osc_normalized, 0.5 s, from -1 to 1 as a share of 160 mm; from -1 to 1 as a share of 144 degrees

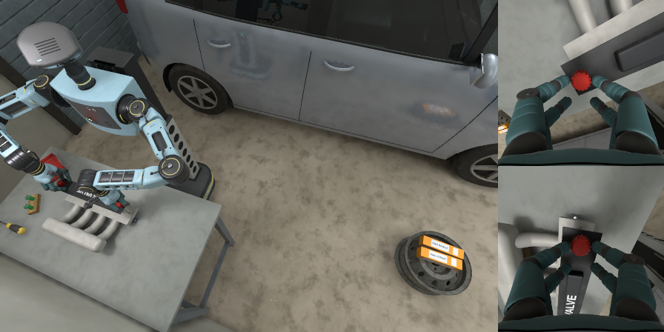R 389 -147 977, 0 0 -100, -99 -16 0, 29, tips 19 -23 131, 19 23 131, -19 23 131, -19 -23 131. L 381 174 977, 1 0 -100, -47 -89 0, 30, tips 19 23 131, 19 -24 131, -19 -22 131, -19 22 131. Base. Camera 511 877 1950, -42 -21 -88, -34 94 -6

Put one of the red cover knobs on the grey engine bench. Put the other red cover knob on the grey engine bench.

[0.098, -0.070, -0.003, 0.004, -0.002, -0.445, 0.63, 0.000, 0.025, 0.000, 0.000, -0.029, 0.000, 0.000, -0.027, -0.001, 0.000, 0.029, 0.003, 0.110, 0.034, -0.001, 0.004, -0.002, -0.443, 0.64, 0.000, -0.026, 0.001, 0.000, 0.032, 0.000, 0.000, 0.027, -0.001, 0.000, -0.021, -0.002, 0.000, 0.000, 0.000]
